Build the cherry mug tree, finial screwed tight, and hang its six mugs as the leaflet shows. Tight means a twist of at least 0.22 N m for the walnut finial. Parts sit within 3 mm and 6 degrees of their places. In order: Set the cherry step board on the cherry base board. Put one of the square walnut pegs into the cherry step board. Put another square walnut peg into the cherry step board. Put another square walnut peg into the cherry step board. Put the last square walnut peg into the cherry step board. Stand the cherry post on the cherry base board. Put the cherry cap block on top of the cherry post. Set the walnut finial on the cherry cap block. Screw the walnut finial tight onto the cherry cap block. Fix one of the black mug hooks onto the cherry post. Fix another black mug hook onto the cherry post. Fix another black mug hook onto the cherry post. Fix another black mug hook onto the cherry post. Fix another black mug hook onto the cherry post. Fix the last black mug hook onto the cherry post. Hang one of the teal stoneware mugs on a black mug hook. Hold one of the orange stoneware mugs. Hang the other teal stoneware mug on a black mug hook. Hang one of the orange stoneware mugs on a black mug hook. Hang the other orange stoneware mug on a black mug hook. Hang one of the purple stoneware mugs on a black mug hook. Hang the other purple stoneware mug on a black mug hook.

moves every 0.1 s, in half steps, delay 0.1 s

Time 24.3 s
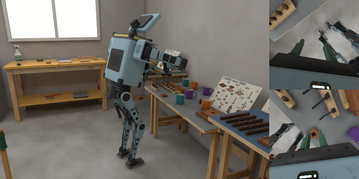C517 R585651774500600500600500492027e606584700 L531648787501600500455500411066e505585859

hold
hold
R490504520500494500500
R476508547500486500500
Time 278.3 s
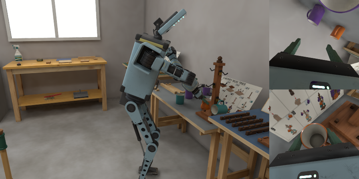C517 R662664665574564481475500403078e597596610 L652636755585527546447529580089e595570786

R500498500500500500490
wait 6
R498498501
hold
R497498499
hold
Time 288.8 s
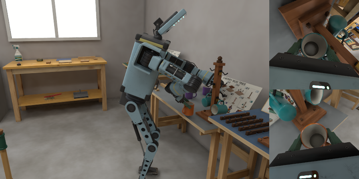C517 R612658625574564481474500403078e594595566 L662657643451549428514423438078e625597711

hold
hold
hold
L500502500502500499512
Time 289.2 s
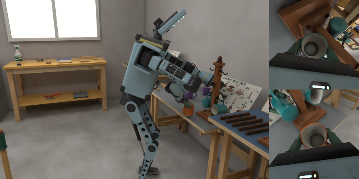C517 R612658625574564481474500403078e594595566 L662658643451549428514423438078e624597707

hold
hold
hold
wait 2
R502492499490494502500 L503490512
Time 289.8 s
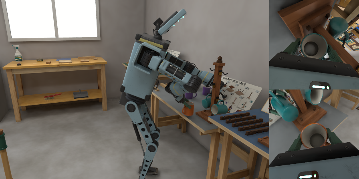C517 R612658625574564481474500403078e594595566 L662658643451550428513423437090e624597708

R504484500481486507500 L506480526
R509474500471480509500 L511468541
R510468498461474512500e527452520 L510464550
R510466498458472513500e529444524 L500474551
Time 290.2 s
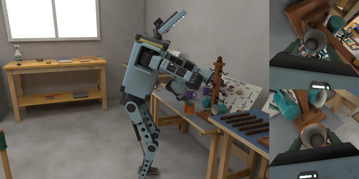C517 R614653624573565477490478403078e599588569 L664652651451550428513423437090e626595720

R511466499458472515500e527444525 L481490549
R511466499458472515500e523446525 L467500562
R512464497458470513500e520446524 L460502579
R513464499458470513500e518446525 L457500587
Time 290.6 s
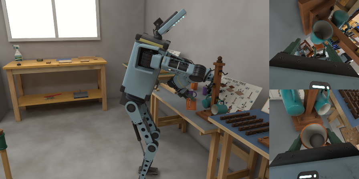C517 R616645624571565472514448416078e604576574 L658651664452550428513423437090e623594739

R511466499458472513500e515448526 L456500585499500503500
R511464499459472512500e511444528 L466498569
R512464497458472513500e510444526 L477498549
R512466497458472513500e508446527 L487500524
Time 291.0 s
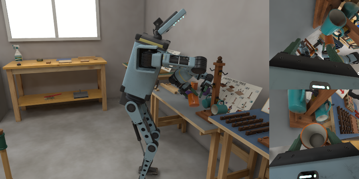C517 R619638623571563467537428441078e607564580 L650651680451550428514423438090e617592755

R513464499458472513500
R513462499458470513500
R513464499458470513500
R513464499458472513500
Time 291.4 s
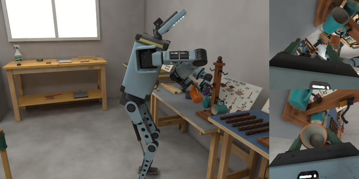C517 R622630623572559464554419477078e607552585 L650651680451549428514423438090e616592756

R515466499458472513500
R518474500463476511500e495454527
R520486504473482508500
R523504507485490505500
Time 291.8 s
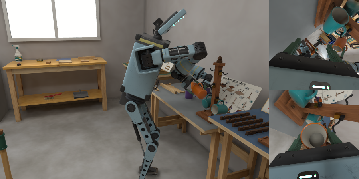C517 R626625623574555461563423509078e606543590 L650650680451549428514423438090e616592756

R523516507494496501500
R515512504
R505502502 L500500500
hold
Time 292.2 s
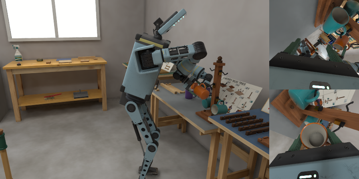C517 R629627624574555461563423512078e607544592 L650651680451549428514423438090e616592756

hold
hold
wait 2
R506498499494506496500
R513494500488510493500
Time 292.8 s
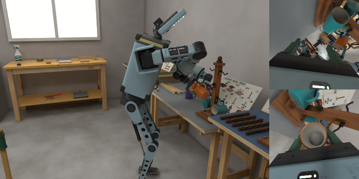C517 R630627624574554459563423512078e607545593 L650651680451549428514423438090e616592756

R522494505487512491500
R529494506489512492500
R532500507
R531508510496502497500
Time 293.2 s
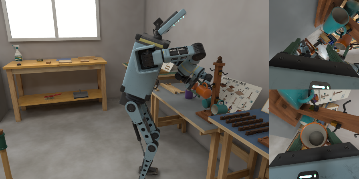C517 R635627625573547450560421513078e607547598 L650651680451549428514423438090e616592756

R527516510
R524518509
R518516505
R511516504
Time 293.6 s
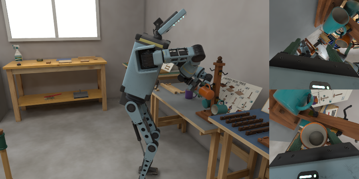C517 R641630627573546449559420513078e607551600 L650651680451549428514423438090e616592756

R505508502e502514495
Re501508493
R498500501500500500500
hold
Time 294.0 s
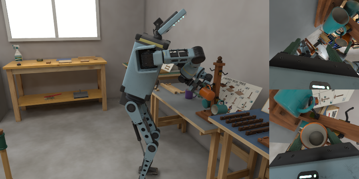C517 R642632627573546450559420513078e607553599 L650651680451549428514423438090e616592756

R500500500
hold
hold
R500500500500500500512
hold
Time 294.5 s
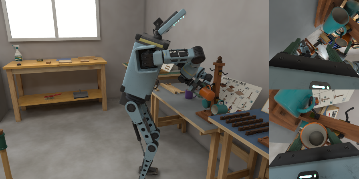C517 R642632627573546450559421513086e607553599 L650651680451549428514423438090e616592756

hold
hold
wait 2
R488492508 L503502525517494499514
R475484516 L509506556539488497500e496456539
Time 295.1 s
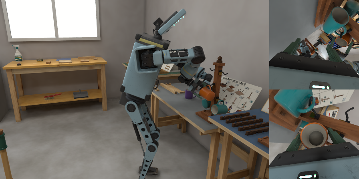C517 R641631628573546450559421513090e607553599 L650651682452553430515426434092e616591757

R460474528 L514508586557480495500e495434551
R454466533 L518510609573472495500
R468452517 L521508620579466489500
R487442495 L522506622577464486500
